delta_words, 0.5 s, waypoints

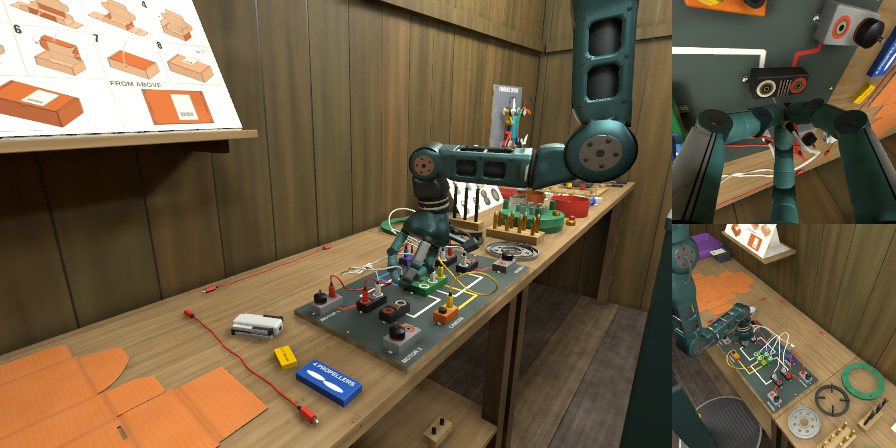R 125 313 692, -46 86 -21, -78 -51 -37, 5, tips 0 -9 149, 10 6 150, -10 6 151. Base. Camera 396, -1 27 96, 100 3 0

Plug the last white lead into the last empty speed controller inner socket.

R down 9 away 1 tipaway 0 open 26t500519488i461484464m540482461
